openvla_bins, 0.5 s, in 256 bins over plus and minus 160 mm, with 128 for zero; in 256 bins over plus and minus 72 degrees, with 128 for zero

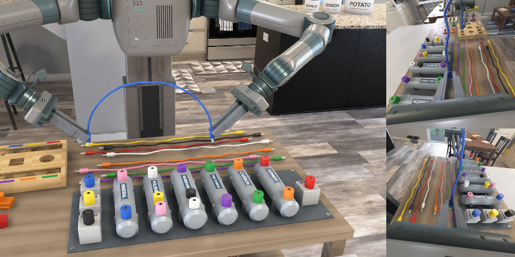R -318 21 1166, 76 55 35, 9 45 -89, 13. L 66 8 1193, -73 68 2, -37 -42 83, 13. Base. Camera 692, 2 -90 -44

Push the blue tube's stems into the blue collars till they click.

135 135 96 128 140 129 0 56 159 43 126 113 125 1 128 128 128
